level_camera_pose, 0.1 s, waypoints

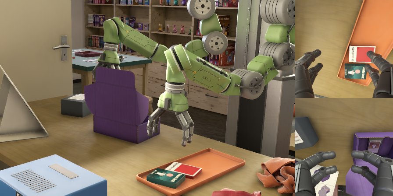R -174 351 1665, -12 98 -17, 82 0 -57, 30, tips 18 -23 130, 18 23 130, -18 23 131, -18 -23 130. L 81 415 1190, -6 100 4, 85 7 -51, 106, tips 18 61 147, 18 -61 146, -18 -61 147, -18 61 147. Base. Camera 1283, 1 24 97, 100 -2 0
R456588666488598483582500443030t500500500i500500500m500500500r500500500 L520604547494600504585507449106t500500500i500500500m500500500r500500500 B500500500

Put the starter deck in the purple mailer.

R456588666488598483582500443031r500499500 L518606530495600503585506447106t501500500 B500501500
